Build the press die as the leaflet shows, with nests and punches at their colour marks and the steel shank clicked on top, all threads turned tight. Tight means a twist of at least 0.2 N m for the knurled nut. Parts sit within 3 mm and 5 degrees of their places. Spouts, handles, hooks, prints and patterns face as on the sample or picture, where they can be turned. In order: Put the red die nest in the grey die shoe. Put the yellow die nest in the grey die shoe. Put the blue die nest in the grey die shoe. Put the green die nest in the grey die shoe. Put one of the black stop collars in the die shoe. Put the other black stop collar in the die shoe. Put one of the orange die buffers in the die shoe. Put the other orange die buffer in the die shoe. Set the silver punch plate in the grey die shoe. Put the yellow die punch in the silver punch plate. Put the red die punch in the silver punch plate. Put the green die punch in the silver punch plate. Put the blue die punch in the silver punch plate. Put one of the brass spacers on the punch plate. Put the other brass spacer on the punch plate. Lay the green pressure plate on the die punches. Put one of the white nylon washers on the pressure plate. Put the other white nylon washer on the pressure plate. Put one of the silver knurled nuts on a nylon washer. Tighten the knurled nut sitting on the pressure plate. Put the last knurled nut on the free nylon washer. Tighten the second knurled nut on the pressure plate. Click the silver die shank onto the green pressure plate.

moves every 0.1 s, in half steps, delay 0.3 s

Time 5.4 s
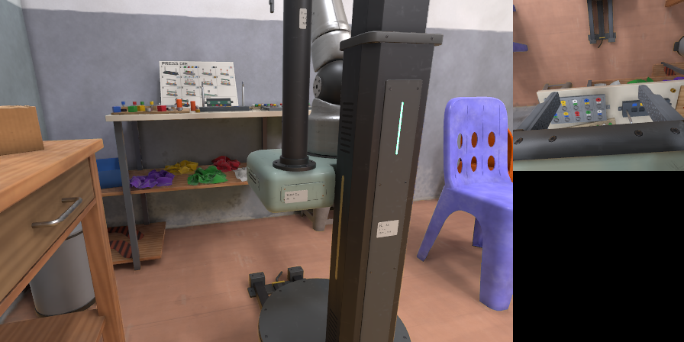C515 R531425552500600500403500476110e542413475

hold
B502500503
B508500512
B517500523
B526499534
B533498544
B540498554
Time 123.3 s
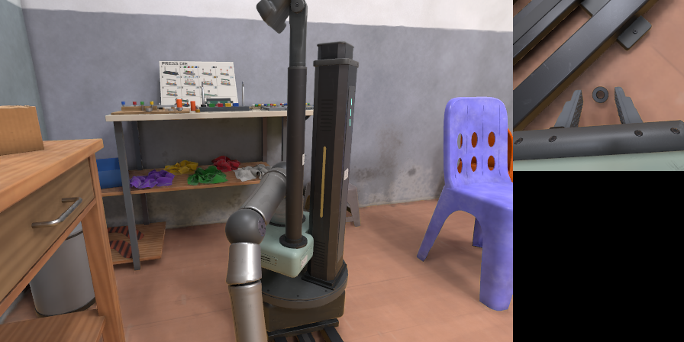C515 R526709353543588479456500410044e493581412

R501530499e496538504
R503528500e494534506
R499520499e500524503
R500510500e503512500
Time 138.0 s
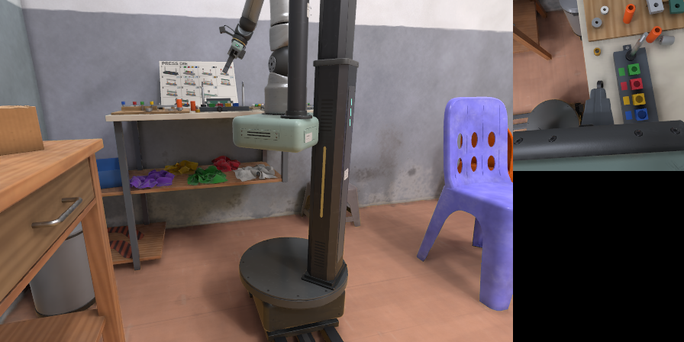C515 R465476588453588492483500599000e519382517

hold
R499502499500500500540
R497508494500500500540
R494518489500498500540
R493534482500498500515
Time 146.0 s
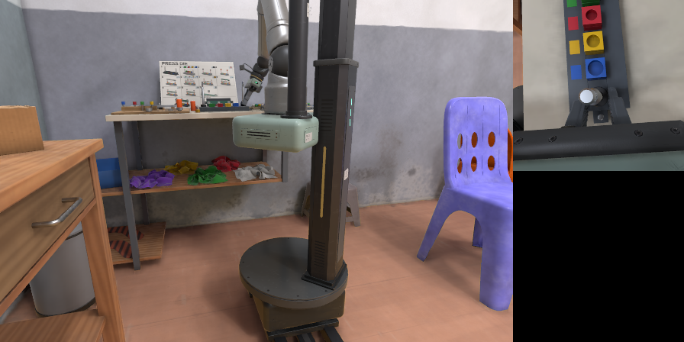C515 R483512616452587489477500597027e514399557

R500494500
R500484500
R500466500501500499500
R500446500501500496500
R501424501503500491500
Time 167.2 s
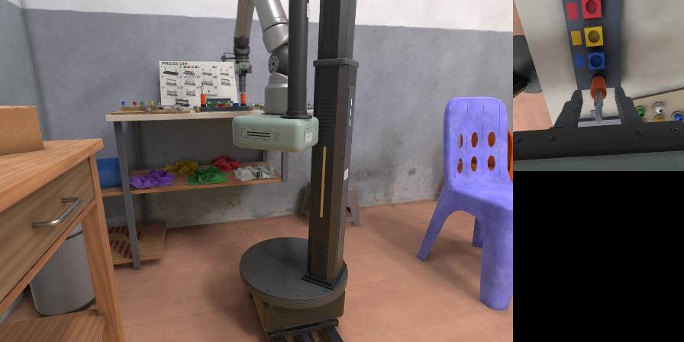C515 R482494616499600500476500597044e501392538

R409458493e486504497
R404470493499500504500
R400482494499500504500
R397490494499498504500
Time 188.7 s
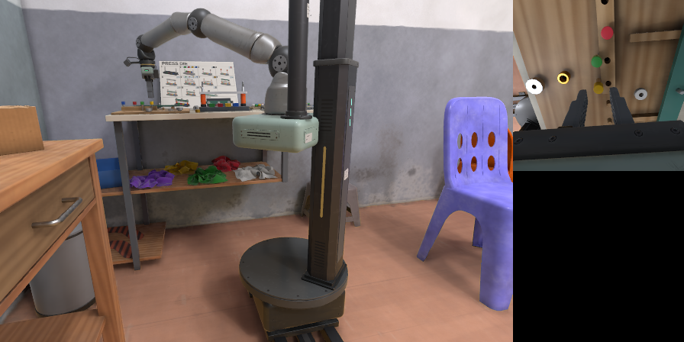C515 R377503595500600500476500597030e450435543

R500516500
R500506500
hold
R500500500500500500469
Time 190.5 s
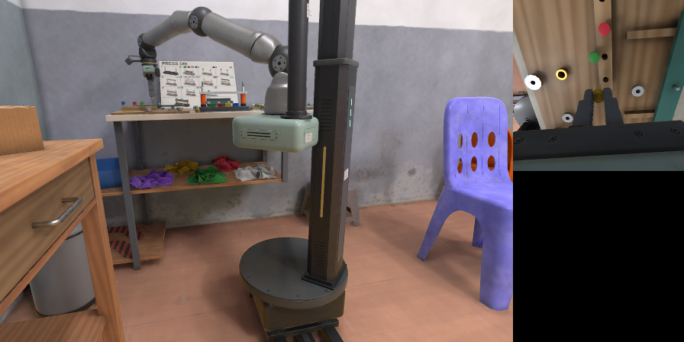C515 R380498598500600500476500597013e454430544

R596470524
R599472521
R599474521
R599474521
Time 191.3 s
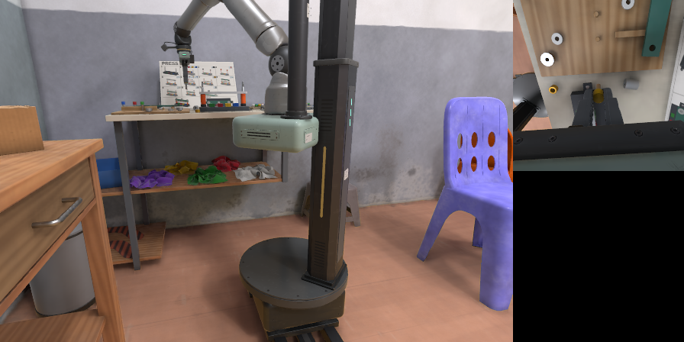C515 R422484609499600500476500597013e479403540

R601482517
R601492512
R595504503
R575522492
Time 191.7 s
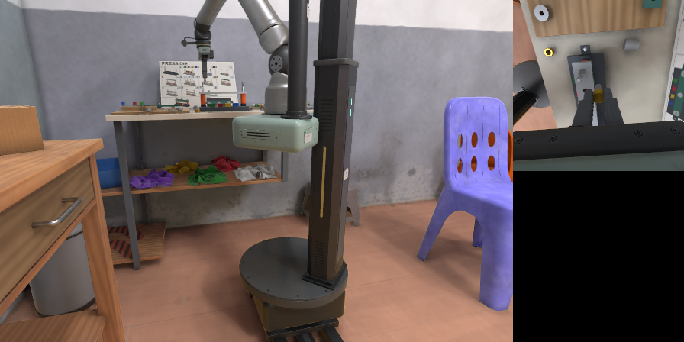C515 R444479614500600500476500597013e490396538

R552536484
R525534486
R508522491
R501510496
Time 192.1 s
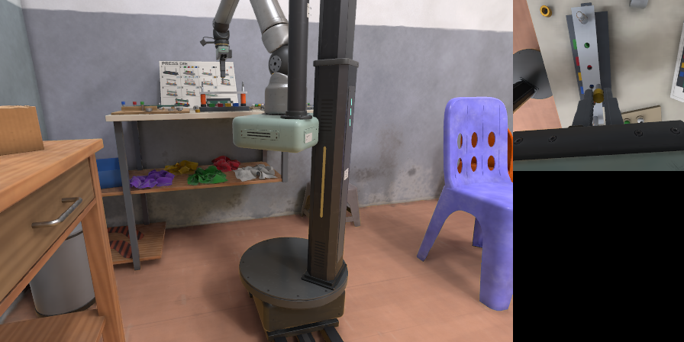C515 R463481613500600500476500597013e497392535

R499502499
hold
hold
R500508500
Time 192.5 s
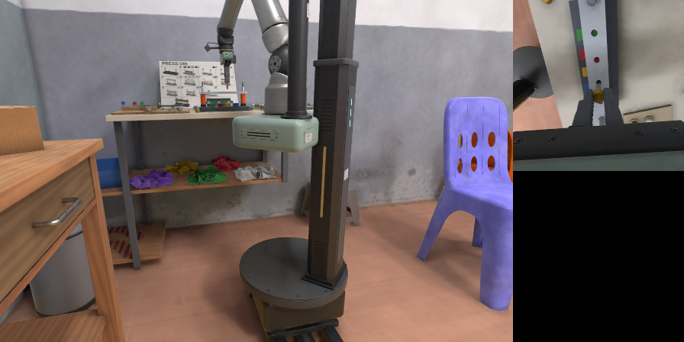C515 R465486611500600500476500597013e498392535

R500516500501500501500
R499518501
R500516500
R500522500
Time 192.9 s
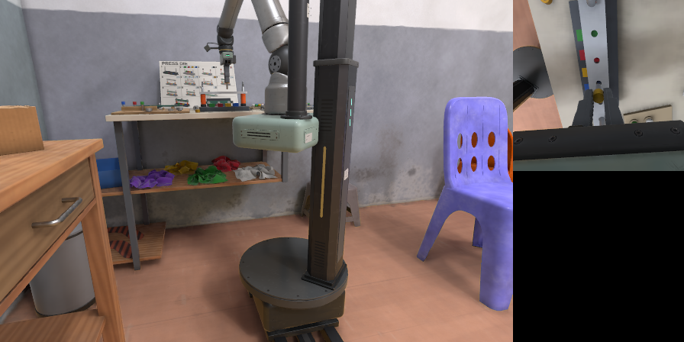C515 R465487611500600500476500597013e497392535

R500528500
R500528500
R500522500
R500512500
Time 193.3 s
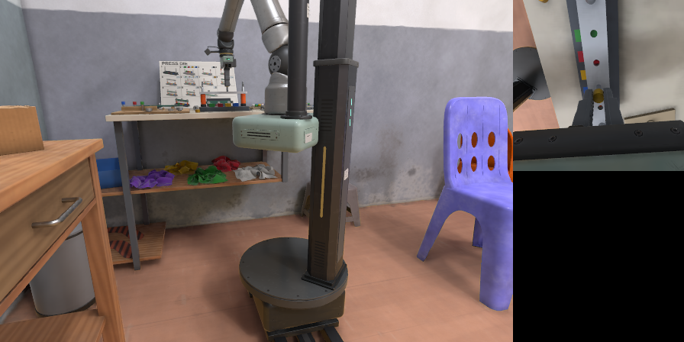C515 R465492612499600500476500597013e496393537

hold
hold
R500500500500500500513
hold
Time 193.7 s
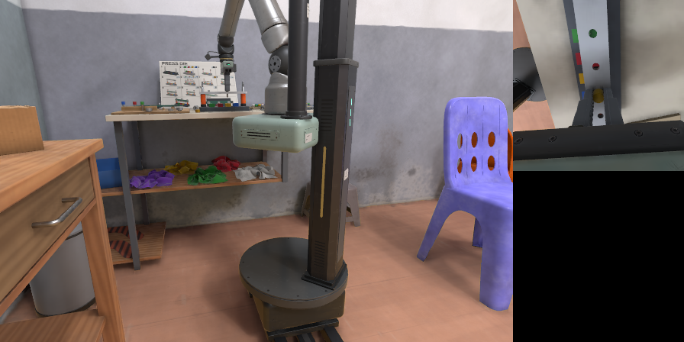C515 R465496611499600500476500597013e495393538

hold
hold
R500496500
R500486500
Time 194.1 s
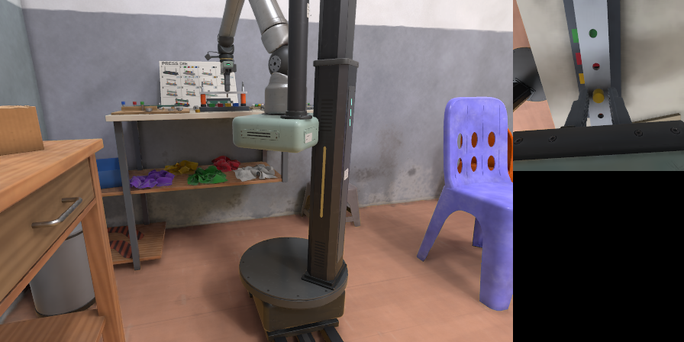C515 R465496611499600500476500597026e495393538

R497470500
R496452499
R482440496
R456436493
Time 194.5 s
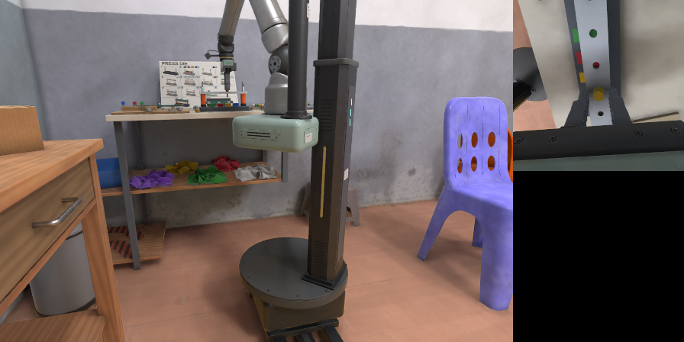C515 R465492612499600500476500597026e496393537

R452452492
R477478495
Re487500493
R493500499500500500504
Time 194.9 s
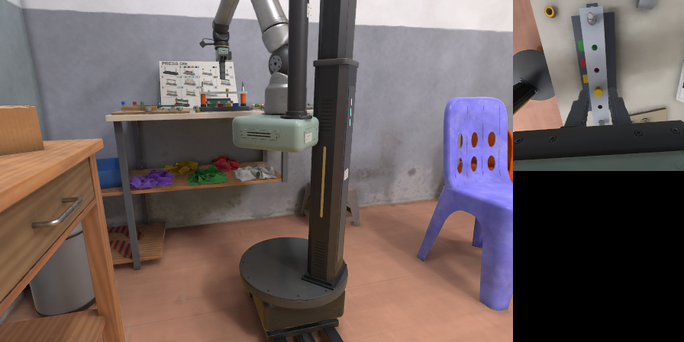C515 R457479610499600500476500597026e496391533

R455496492
R421492487
R402500480
R401508481
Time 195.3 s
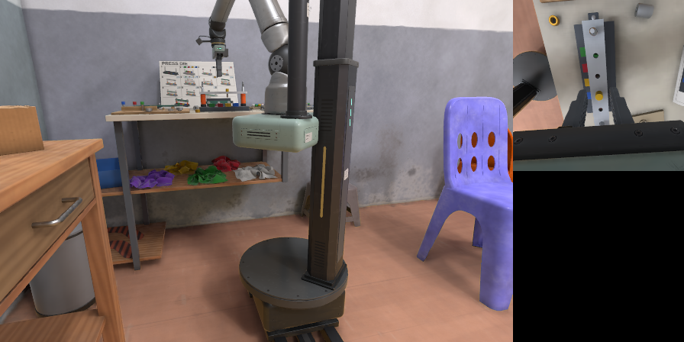C515 R453478609499600500476500597030e493392533

R402514483
R401518481
R402518480
R404516481
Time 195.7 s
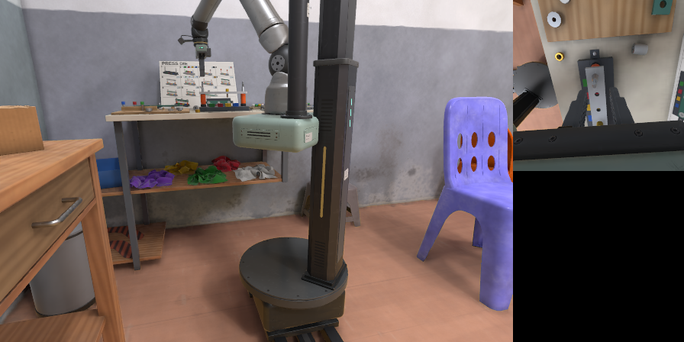C515 R431479605500600500476500597030e482398534

R402516483
R402518483
R404518481
R404518481
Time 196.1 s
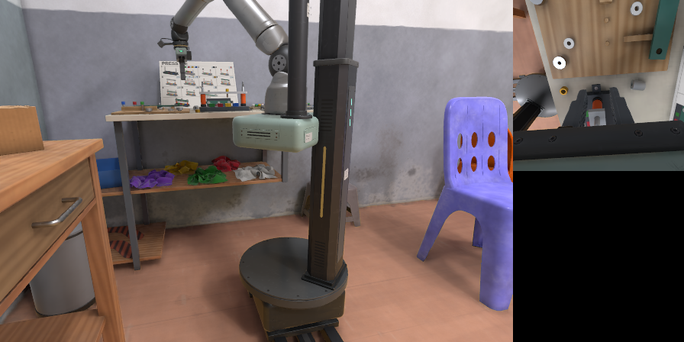C515 R409483601500600500476500597030e470407536

R404520481500498500500
R405526483
R414532485
R423536487
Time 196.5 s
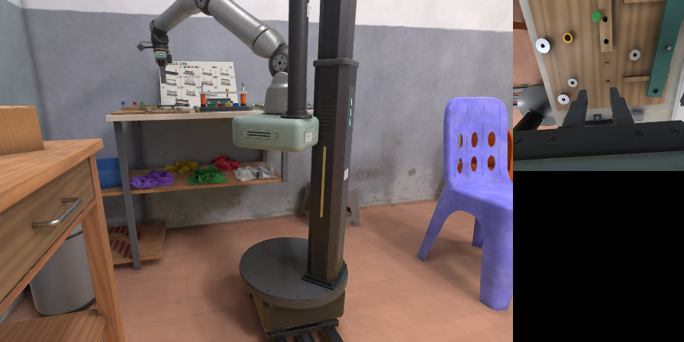C515 R387487597500600500476500597030e457422540

R439538488
R455544492
R473540496e486592520
R489530500e497524500
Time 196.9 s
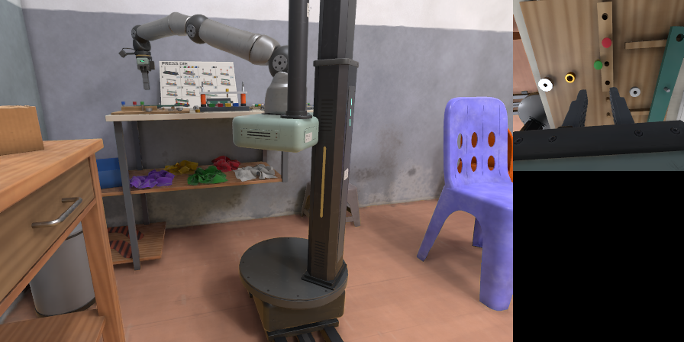C515 R370495594501600500476500597030e446447546

R496514499e501490490
Re503490494
Re504496501
Re503498500
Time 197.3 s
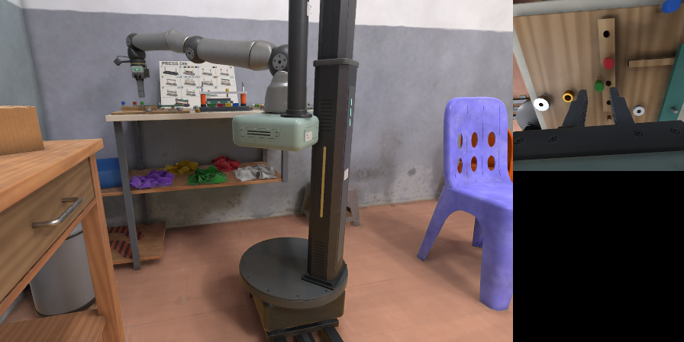C515 R367502593500600500476500597030e444457547

Re501500499
Re501502499
R500500500e503502497
Re503498497
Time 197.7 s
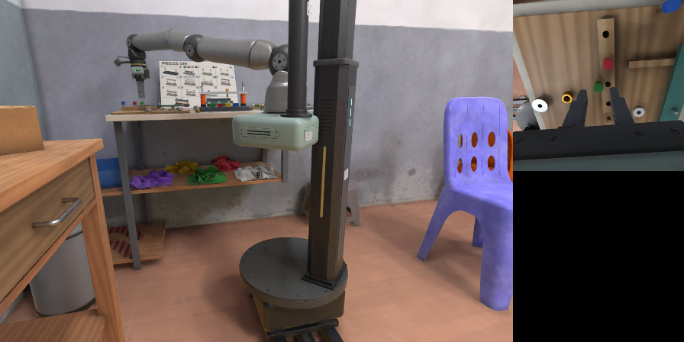C515 R367502593500600500476500597030e444456548

Re503500500
Re501500499
Re503500500
Re503500500
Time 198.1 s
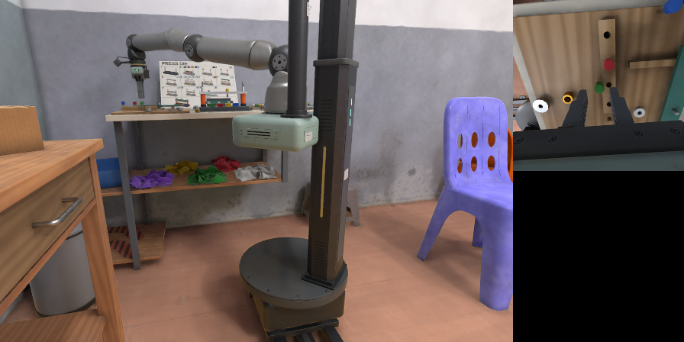C515 R367502593500600500476500597030e444456548

Re503500500
Re501502499
Re501502499
Re501500499
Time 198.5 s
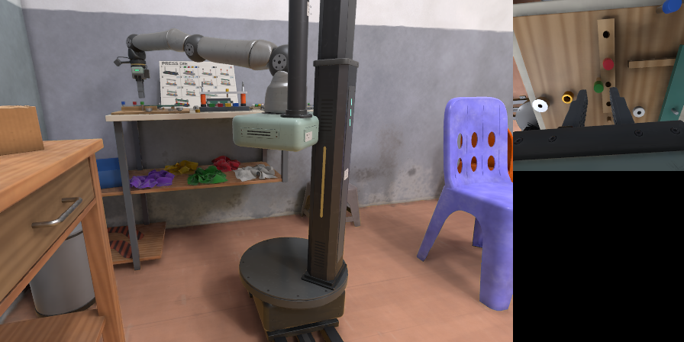C515 R367502593500600500476500597030e444456548

Re501500499
Re501500499
Re501500499
Re503500500
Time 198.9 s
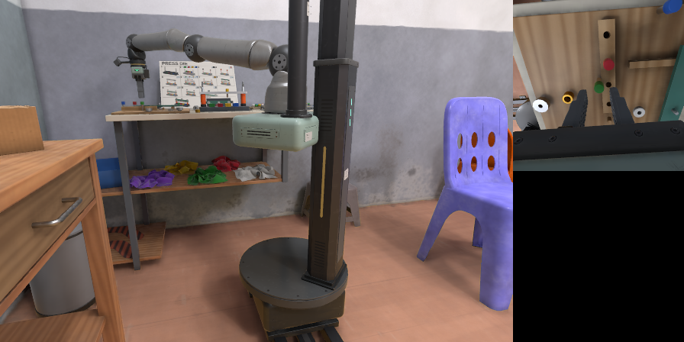C515 R367502593500600500476500597030e444456548

Re503500500
Re501500499
Re501500499
Re501500499
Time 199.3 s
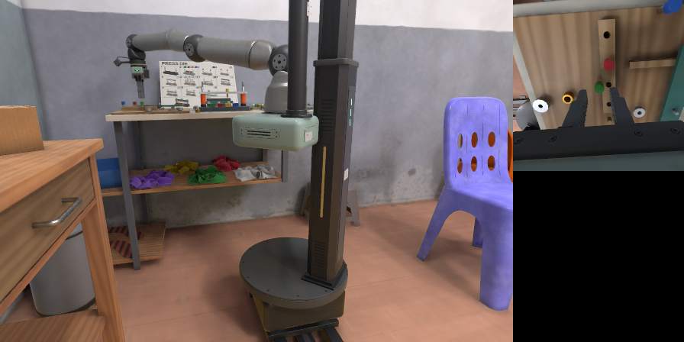C515 R367502593500600500476500597030e444456548

Re501500499
Re501502499
Re503502500
R500504500
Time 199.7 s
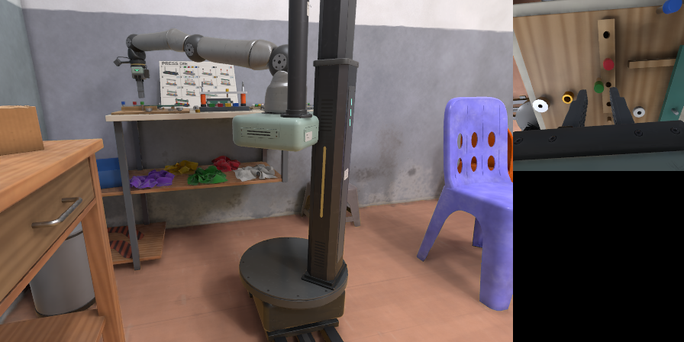C515 R367502593500600500476500597030e444456548

R499508501
R499518501e499494496
R499528501
R499526499
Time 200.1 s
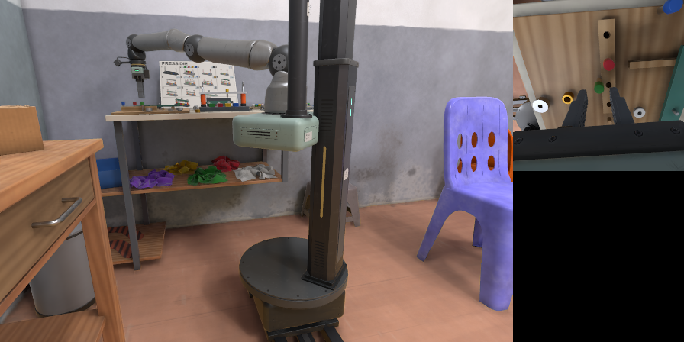C515 R367503593500600500476500597030e444457548

R499522499
R500512500
hold
hold
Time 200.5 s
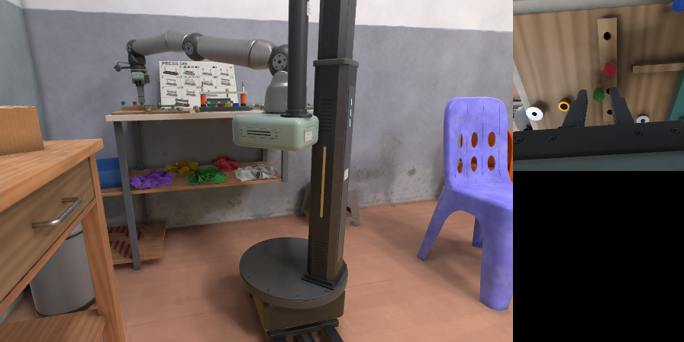C515 R366509593500600500476500597030e444455546

hold
R499500501500500500469
hold
hold
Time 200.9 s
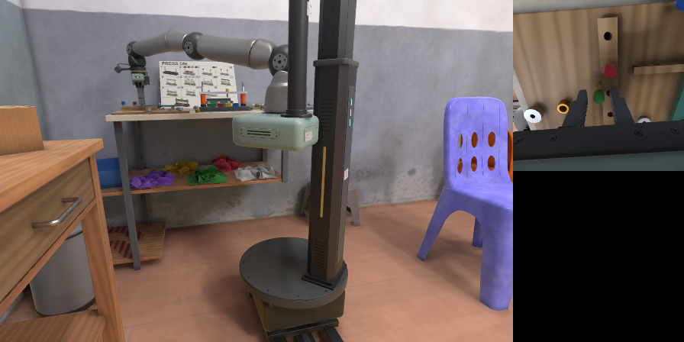C515 R366509593500600500476500597030e444454546

hold
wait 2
R500490500
R500480500
R501470501e500534511
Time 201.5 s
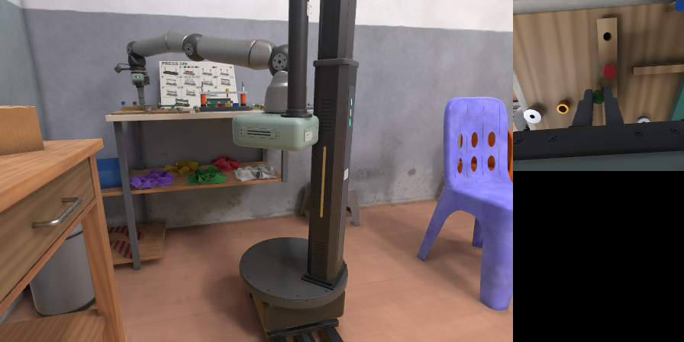C515 R366509593500600500476500597014e444456547

R500476500e503540514
Re503522508
R500498500e503506500
Re501500496
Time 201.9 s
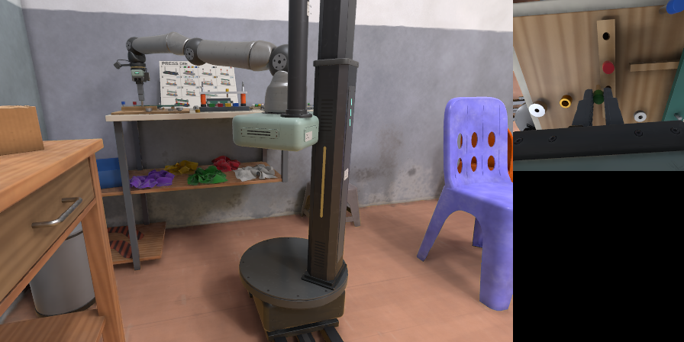C515 R366504593500600500476500597014e444461549

Re503500500
Re501500499
Re503500500
Re503500500
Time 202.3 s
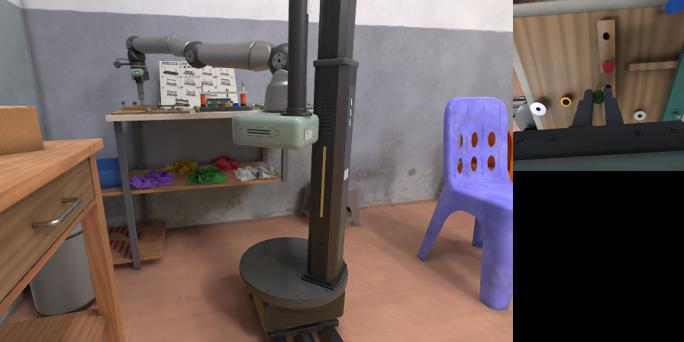C515 R366504593500600500476500597014e444462549

R500500500e503500497
Re503500500
Re503500500
Re501500499
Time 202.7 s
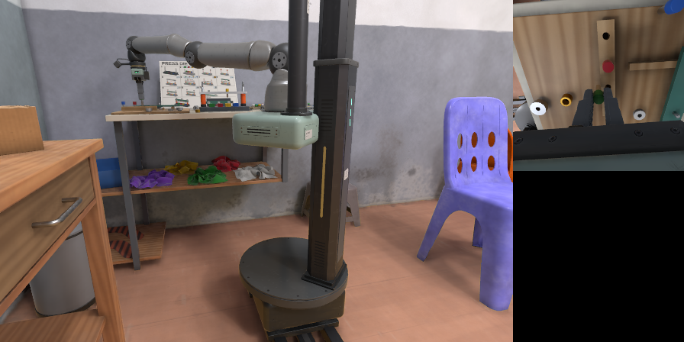C515 R366504593500600500476500597014e444462549

Re501502499
Re501500499
Re501500499
Re503500500
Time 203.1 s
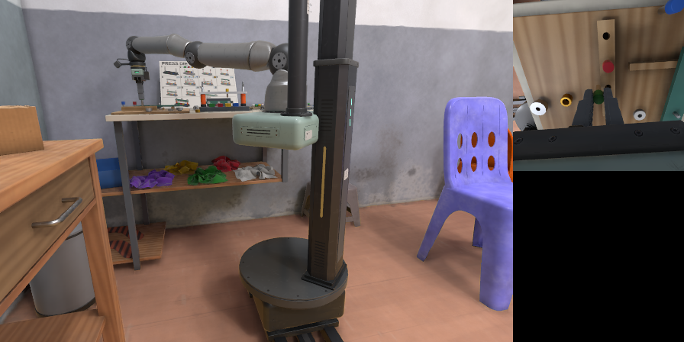C515 R366504593500600500476500597014e444462549

Re503500500
Re501500499
Re501500499
Re501500499
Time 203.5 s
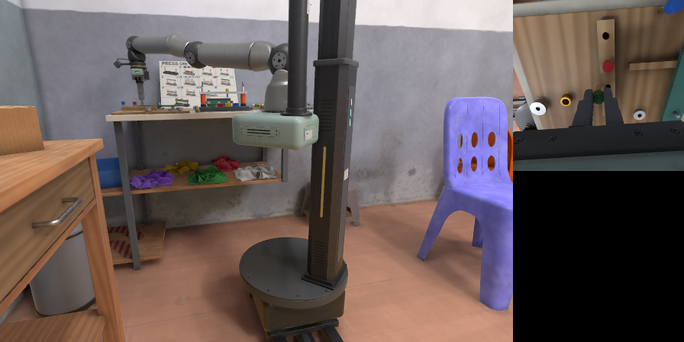C515 R366504593500600500476500597014e444462550

Re501500499
Re501500499
Re501502499
Re503502500
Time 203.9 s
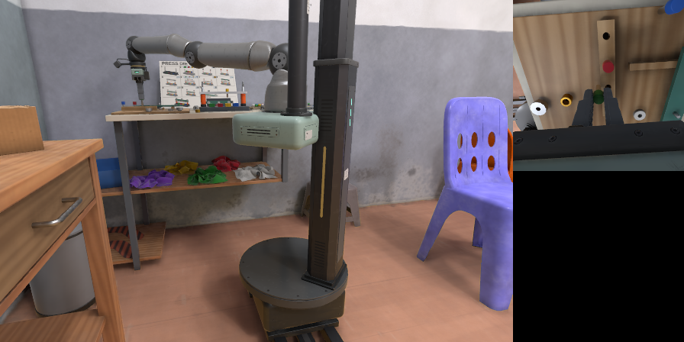C515 R366504593500600500476500597014e444462549

Re503500500
Re501500499
Re501500499
hold
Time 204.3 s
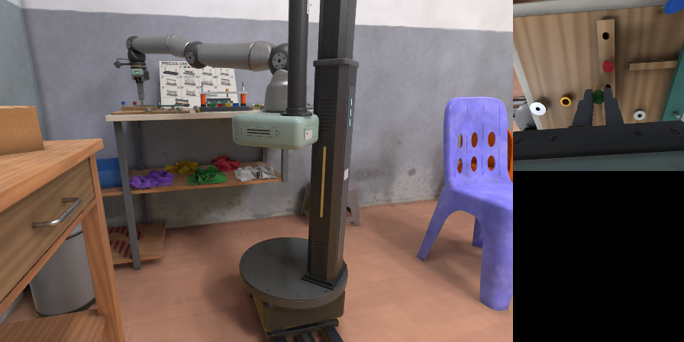C515 R366504593500600500476500597014e444462550

R504498504e503444480
R514496503e508394466
R523492503e512406467
R524498504e512434476
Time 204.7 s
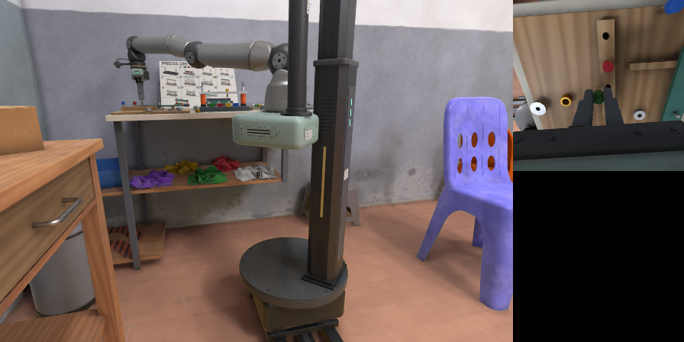C515 R367504594500600500476500597014e444457548

R524496504e514450483
R526494505
R526496505
R526496505
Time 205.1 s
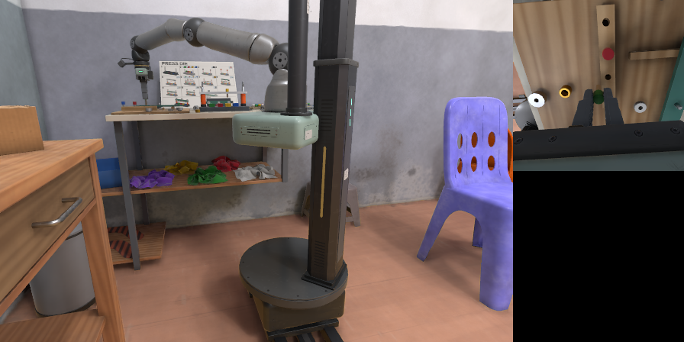C515 R372503594500600500476500597014e446440543

R524494504
R525496503
R525496503
R524494504
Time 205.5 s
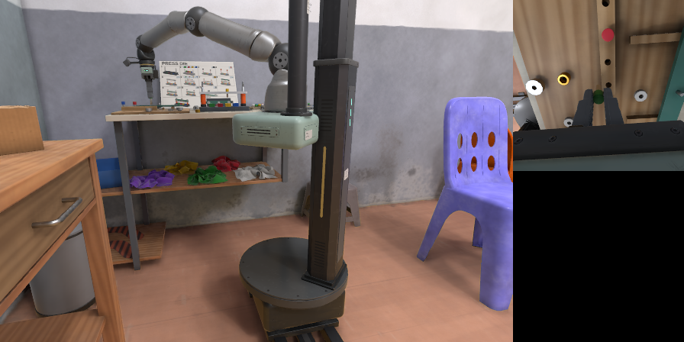C515 R377502595500600500476500597014e449433541

R524496504
R526496505
R526496505
R524494504
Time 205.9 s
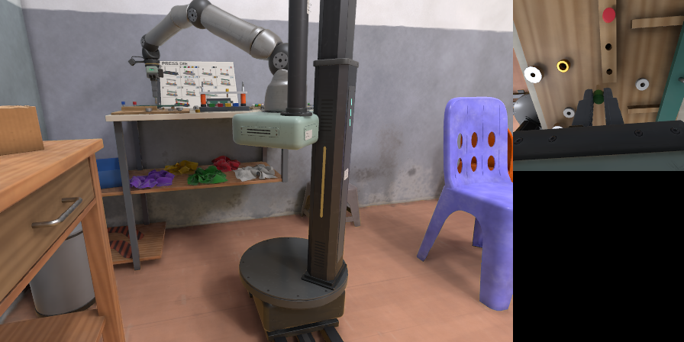C515 R383501596500600500476500597014e452427539

R524496504
R526496505
R526496505
R524494504
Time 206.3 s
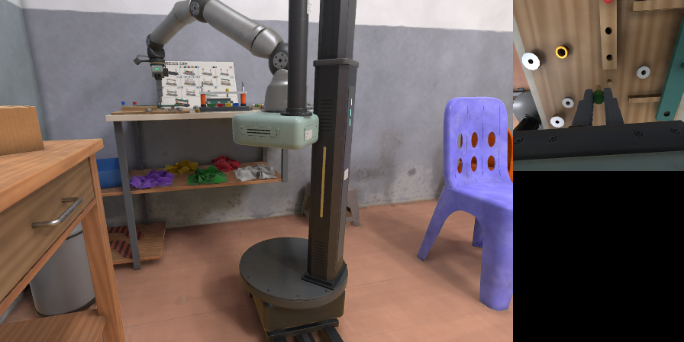C515 R389500597500600500476500597014e455422538

R524496504
R523498505
R514504503
R504514501
